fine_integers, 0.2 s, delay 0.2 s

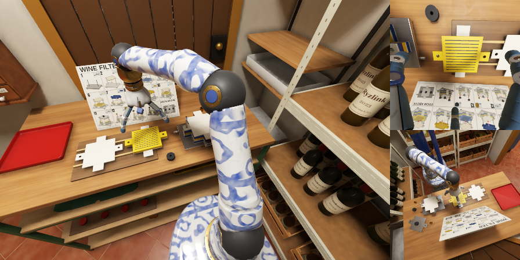R 530 199 143, 2 0 -100, 46 89 1, 142, tips 0 -94 139, 86 50 135, -79 46 140. Base. Camera 16 130 594, 65 -18 -74, -27 -96 0
53023,19869,14263,7313,30340,93,14210,0,-9416,13927,8625,4976,13538,-7914,4592,14035,0,0,0

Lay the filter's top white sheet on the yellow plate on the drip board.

52440,10477,16855,7458,30565,10,14210,0,-9378,13962,8119,4707,13889,-7990,4646,13971,-2,1,0
